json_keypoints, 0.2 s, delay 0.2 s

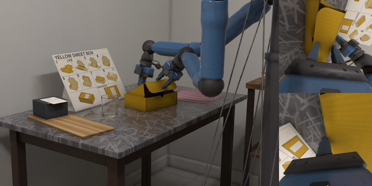R 649 41 826, 13 17 -98, -99 -2 -13, 0. L 493 43 883, 72 -5 -69, 69 8 72, 41. Base. Camera -893 1571 1271, 70 -69 -21, -70 -71 1
{"right": {"points": [633.9, 20.3, 943.7, 658.9, 40.9, 827.7, 639.0, 40.5, 825.0]}, "left": {"points": [406.7, 49.0, 965.8, 514.5, 45.7, 905.0, 472.4, 41.0, 861.2]}, "base": [0.0, 0.0, 0.000]}

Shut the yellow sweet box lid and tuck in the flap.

{"right": {"points": [629.3, 21.7, 942.7, 649.4, 43.2, 826.0, 629.4, 42.4, 824.1]}, "left": {"points": [418.2, 48.5, 942.3, 524.5, 43.7, 876.7, 472.3, 38.8, 830.0]}, "base": [0.2, -0.1, 0.000]}
